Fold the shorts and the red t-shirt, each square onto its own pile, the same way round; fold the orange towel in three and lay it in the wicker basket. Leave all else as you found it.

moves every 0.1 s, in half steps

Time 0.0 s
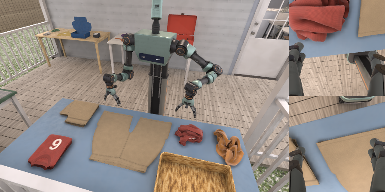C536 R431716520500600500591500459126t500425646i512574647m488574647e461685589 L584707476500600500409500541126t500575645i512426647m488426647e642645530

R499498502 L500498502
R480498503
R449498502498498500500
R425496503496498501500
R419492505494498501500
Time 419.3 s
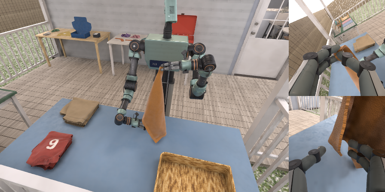C536 R514721456597524503510475404044t500469645i512530647m488530647e474678527 L528597446402517510518557580000t500507644i512499646m488497647e594658475

hold
R507496504
R514492509
R519492512
R517492510
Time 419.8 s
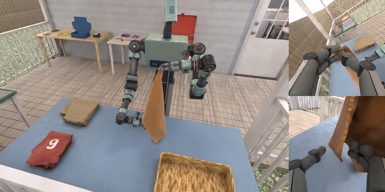C536 R516720458597524503510475404044t500469645i512530647m488530647e476679529 L528597446402517510518557580000t500507644i512499646m488497647e594658475

R510494508
hold
R500498502
hold
hold
Rt500504500i500496500m500496500
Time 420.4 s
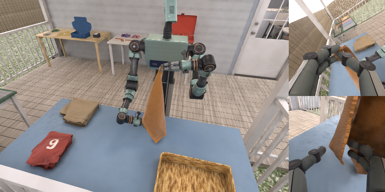C536 R517720458597524503510475404044t500469645i512530647m488530647e477680530 L528597446402517510518557580000t500507644i512499646m488497647e594658475

Ri500495500m500495500
Rt500504500i500495500m500495500
Rt500504500i500495500m500495500
Rt500504500i500495500m500495500
Rt500504500i500495500m500495500
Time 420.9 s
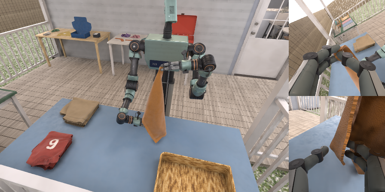C536 R517720458597524503510475404031t500475645i512523647m488523647e477680530 L528597446402517510518557580000t500507644i512499646m488497647e594658475

Rt500504500i500495500m500495500
Rt500504500i500495500m500495500
Rt500504500i500495500m500495500
Rt500504500i500495500m500495500
Rt500504500i500495500m500495500
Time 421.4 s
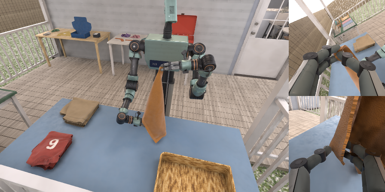C536 R517720458597524503510475404018t500481645i512516647m488516647e477680530 L528597446402517510518557580000t500507644i512499646m488497647e594658475

Rt500504500i500495500m500495500
Rt500504501i500495500m500495500
Rt500504501i500495500m500495500
Rt500504500i500495500m500495500
Rt500506500i500495500m500495500
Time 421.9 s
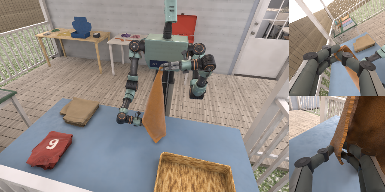C536 R517720458597524503510475404005t500487646i512509647m488509647e477680530 L528597446402517510518557580000t500507644i512499646m488497647e594658475

Rt500506500i500494500m500495500
Rt500505500i500494500m500494500
Rt500506500i500494500m500494500
Rt500507499i500494499m500494499
Rt500508496i500493497m500493497
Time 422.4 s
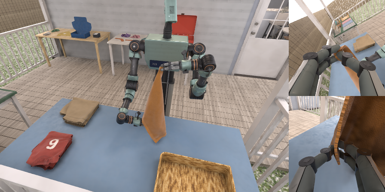C536 R517720458597524503510475404000t500490647i512505648m488505648e477680530 L528597446402517510518557580000t500507644i512499646m488497647e594658475

Rt500522488i500482491m500482491
Rt500532479i500473484m500473484
Rt500535476i500470482m500471482
hold
hold
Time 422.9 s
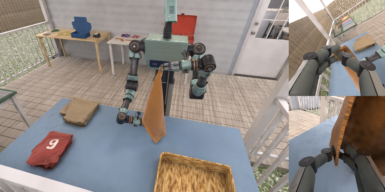C536 R517720458597524503510475404000t500493646i512503647m488502647e477680530 L528597446402517510518557580000t500507644i512499646m488497647e594658475

hold
hold
hold
hold
B500497500
B500488499
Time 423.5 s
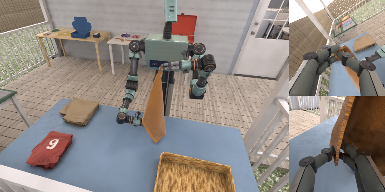C536 R517720458597524503510475404000t500493646i512503647m488502647e476680530 L528597446402517510518557580000t500507644i512499646m488497647e594658475

B500475499
B501462498
B501450497
B501442497
B500438497
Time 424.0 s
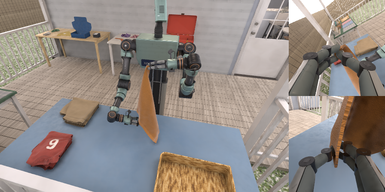C536 R495720462597524503509475404000t500493646i512503647m488502647e455680534 L506597450402517511519557580000t500507644i512499646m488497647e572658479

B500436497
B501436496
B501440496
B501446497
B500455498
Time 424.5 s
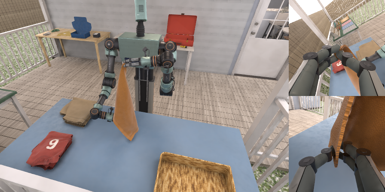C536 R462720469597524501508475404000t500493646i512503647m488502647e424680542 L473597457402518512520557579000t500507644i512499646m488497647e540658484

B500465498
B500480498
B500492499
hold
hold
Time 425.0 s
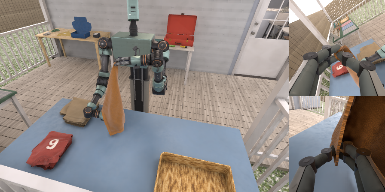C536 R451720471597524501507475404000t500493646i512503647m488502647e414680544 L462597459402518513521557579000t500507644i512499646m488497647e531658486

hold
hold
hold
hold
hold
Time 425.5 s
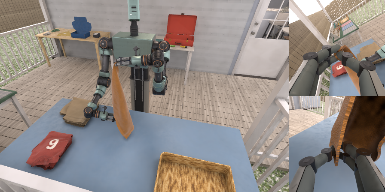C536 R452720471597524501507475404000t500493646i512503647m488502647e414680544 L463597459402517513521557579000t500507644i512499646m488497647e530658486

hold
hold
hold
hold
hold
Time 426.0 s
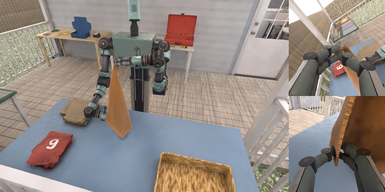C536 R452720471597524501507475403000t500493646i512503647m488502647e414680544 L463597459402517513520557579000t500507644i512499646m488497647e530658486

hold
hold
hold
hold
hold
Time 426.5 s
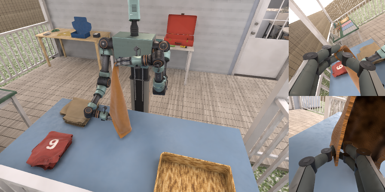C536 R452720471597524501507475403000t500493646i512503647m488502647e414680544 L463597459402517513520557579000t500507644i512499646m488497647e530658486

hold
hold
hold
hold
hold
